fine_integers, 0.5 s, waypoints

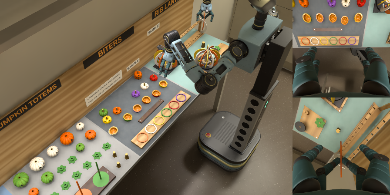R 526 -230 241, 0 0 -100, 81 58 0, 87, tips 19 -52 131, 19 51 131, -19 8 130, -19 -9 129. L 338 458 339, 0 0 -100, 0 -100 0, 112, tips 19 66 131, 19 -66 131, -19 -66 131, -19 66 131. Base. Camera -385 1499 1514, 44 -50 -75, -76 -64 -2
52566,-23038,24112,14379,27872,4,8694,1865,-5178,13073,1857,5136,13117,-1857,765,12952,-1857,-870,12926,33820,45787,33943,31381,-11,27,11170,1857,6605,13107,1857,-6612,13103,-1857,-6612,13102,-1857,6606,13105,0,0,0

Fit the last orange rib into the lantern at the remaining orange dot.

48929,-15101,25872,25221,18765,103,8661,1865,-5179,13069,1857,5141,13112,-1857,228,12705,-1857,-340,12687,33815,45805,33937,31382,-12,37,11170,1857,6605,13107,1857,-6612,13103,-1857,-6612,13102,-1857,6606,13105,0,7,1
